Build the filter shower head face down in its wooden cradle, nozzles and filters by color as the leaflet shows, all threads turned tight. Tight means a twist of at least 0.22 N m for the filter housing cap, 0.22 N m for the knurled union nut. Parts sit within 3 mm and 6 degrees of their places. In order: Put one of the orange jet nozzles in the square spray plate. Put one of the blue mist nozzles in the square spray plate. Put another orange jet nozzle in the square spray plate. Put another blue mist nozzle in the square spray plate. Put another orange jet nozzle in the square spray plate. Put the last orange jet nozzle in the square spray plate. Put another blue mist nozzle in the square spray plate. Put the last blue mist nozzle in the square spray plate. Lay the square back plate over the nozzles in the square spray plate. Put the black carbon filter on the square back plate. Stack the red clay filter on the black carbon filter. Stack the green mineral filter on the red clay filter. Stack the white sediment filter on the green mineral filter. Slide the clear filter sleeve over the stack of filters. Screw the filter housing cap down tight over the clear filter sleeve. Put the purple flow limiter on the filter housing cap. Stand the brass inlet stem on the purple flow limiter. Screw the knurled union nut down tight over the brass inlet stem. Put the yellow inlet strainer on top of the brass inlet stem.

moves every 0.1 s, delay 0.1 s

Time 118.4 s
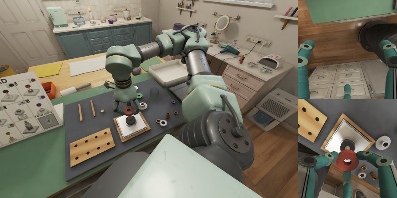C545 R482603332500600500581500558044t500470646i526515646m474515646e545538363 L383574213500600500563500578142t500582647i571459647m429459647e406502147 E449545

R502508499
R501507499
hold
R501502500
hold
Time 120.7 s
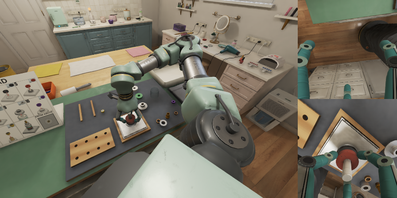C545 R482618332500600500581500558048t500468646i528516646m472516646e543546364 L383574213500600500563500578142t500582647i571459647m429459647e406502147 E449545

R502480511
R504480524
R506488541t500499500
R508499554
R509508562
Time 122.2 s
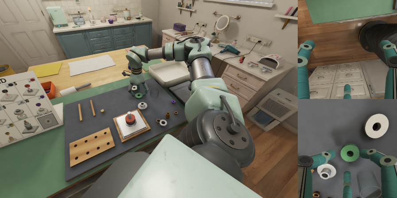C545 R488623386500600499581500559059t500463646i533519647m468519647e553548362 L383573213500600500563500578142t500582647i571459647m429459647e406501147 E449545

hold
hold
hold
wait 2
R499498498
hold
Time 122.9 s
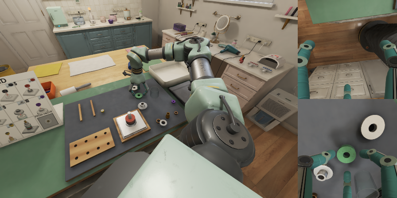C545 R489624387500600500581500559059t500463646i533519647m468519647e553548363 L383573213500600500563500578142t500582647i571459647m429459647e406501147 E449545

R499498498
hold
hold
hold
R500509499
R499518499
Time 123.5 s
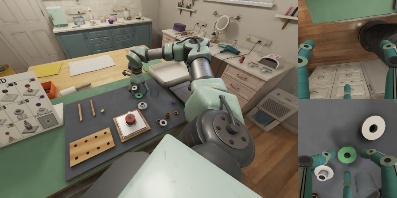C545 R488623387500600500581500559059t500463646i533519647m468519647e553548363 L383573213500600500563500578142t500582647i571459647m429459647e406501147 E449545

R500521498
R500516498
hold
hold
hold
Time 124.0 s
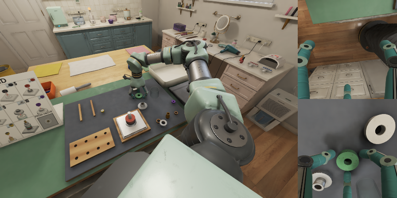C545 R488630386500600500581500559059t500463646i533519647m468519647e552551363 L383573213500600500563500578142t500582647i571459647m429459647e406501147 E449545

R501499499
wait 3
Rt500504500i496498500m504498500
R500499499t500505500
Ri496498500m504498500
Rt500505500i496497500m504498500
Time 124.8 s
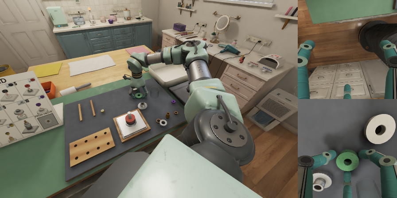C545 R488630387500600500581500559054t500465646i530518647m470517647e552551363 L383573213500600500563500578142t500582647i571459647m429459647e406501147 E449545

R501499499t500505500i496497500m504498500
Ri496497500m504498500
R501496499t500501500i499500500m501499500
R501492497t500504499i494497498m506497498
R499485488500499500500t500509497i488494496m511493496
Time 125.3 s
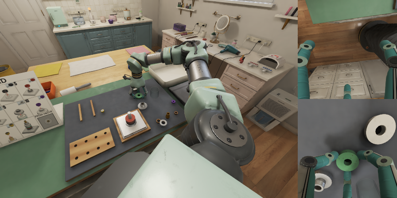C545 R488630387500600500581500559046t500470647i527516647m473516647e552551363 L383573213500600500563500578142t500582647i571459647m429459647e406501147 E449545

R497478475t500511496i485492494m514492494
R496471461
R495467451
R495464447i487492495
R494463445
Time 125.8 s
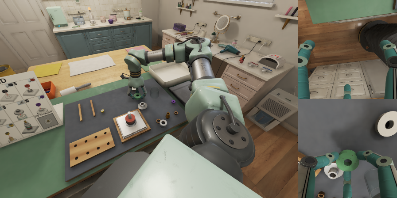C545 R487622376500600500580500560043t500471646i526515646m474515646e555548362 L383573213500600500563500578142t500582647i571459647m429459647e406501147 E449545

R494462445e496482499
R494463444
R494463444
R494464444
R494467443
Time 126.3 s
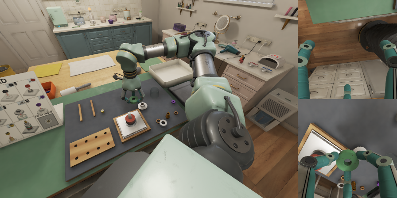C545 R484608354500600501580500560043t500471646i526515646m474515646e554541362 L383574213500600500563500578142t500582647i571459647m429459647e406501147 E449545

R494474444
R496491453
R497506465
R499512480
hold
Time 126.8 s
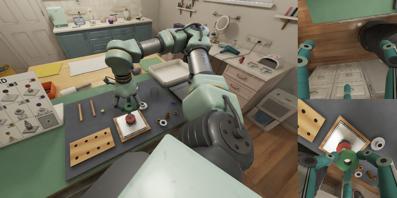C545 R482600334500600501580499560043t500471646i526514646m474515646e546537363 L383574213500600500563500578142t500582647i571459647m429459647e406501148 E449545

hold
hold
hold
hold
hold
hold
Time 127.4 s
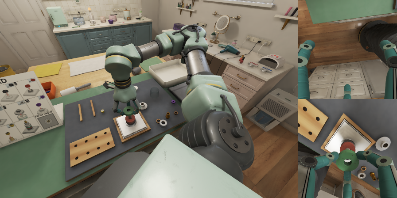C545 R481602332500600500580500560043t500471646i526514646m474515646e544538363 L383574213500600500563500578142t500582647i571459647m429459647e406501147 E449545

R501499500
Ri486494495m512492496
R502499500
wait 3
R501502499
R501505499
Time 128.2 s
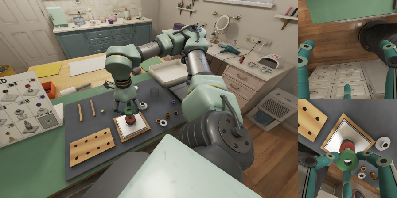C545 R482602332500600500580500560043t500471646i526515646m474515646e545538363 L383574213500600500563500578142t500582647i571459647m429459647e406501147 E449545

R501508499
R501508499
Ri487492495m513492495
hold
hold
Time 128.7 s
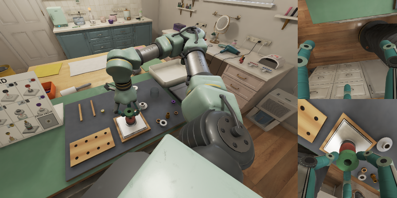C545 R482605332500600500580500560043t500471646i526515646m474515646e544540363 L383574213500600500563500578142t500582647i571459647m429459647e406501147 E449545

hold
R501510499
R501520499
R501526499
R502523500
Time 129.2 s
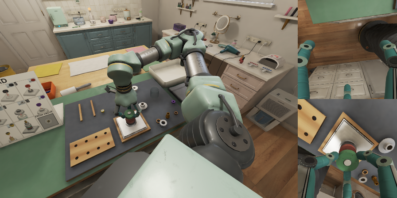C545 R482609332500600500580500560043t500471646i526515646m474515646e544541363 L383574213500600500563500578142t500582647i571459647m429459647e406501147 E449545

R502515500
hold
R501501499
hold
hold
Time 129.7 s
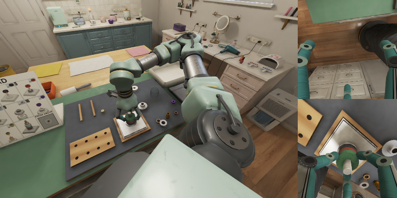C545 R482614332500600500580500560044t500470646i527515646m474515646e544544364 L383574213500600500563500578142t500582647i571459647m429459647e406501147 E449545

Rt500508498i490494497m510495497
R501499499t500503499i497498499m503498499
R501498499t500499500i501500500m499500500
R501496499t500498500i502501500m498501500
R501491500t500497500i502502500m497501500
R501485501t500496500i503502500m496502500
R501480511500501500500t500494500i504503500m495503500
R500479523e510486497
R499487539e513491497
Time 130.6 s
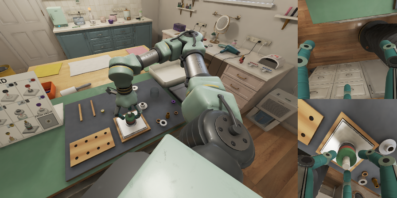C545 R482610333500600500580500559055t500464646i531518647m469518646e544543363 L383574213500600500563500578142t500582647i571459647m429459647e406501147 E449545

R499497552500501500500
R499507560
R499511564500502500500
R499514565
R498514564
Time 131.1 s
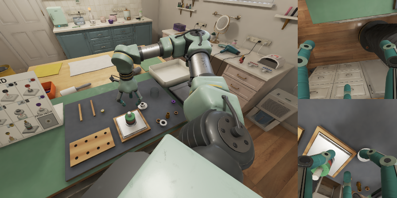C545 R481610355500600499581500558059t500462646i532519647m467519646e550541362 L383573213500600500563500578142t500582647i571459647m429459647e406501147 E449545

R498515564501501500500
R498514563
R498514563501502501500
R499515563
R499515563
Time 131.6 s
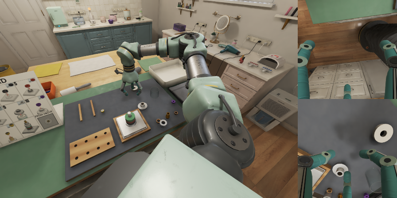C545 R479616382500600499583500556059t500462646i532519647m467519646e547544363 L383573213500600500563500578142t500582647i571459647m429459647e406501147 E449545

R499515561501501500500
R498514554
R499513544
R499508527502501500500
hold
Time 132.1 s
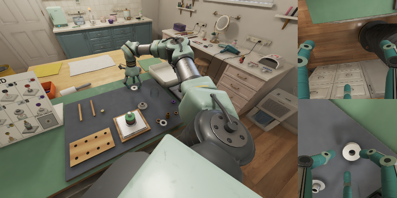C545 R479623404500600499583500555059t500462646i532519647m467519646e536549364 L383573213500600500563500578142t500582647i571459647m429459647e406501147 E449545

hold
hold
hold
hold
hold
hold
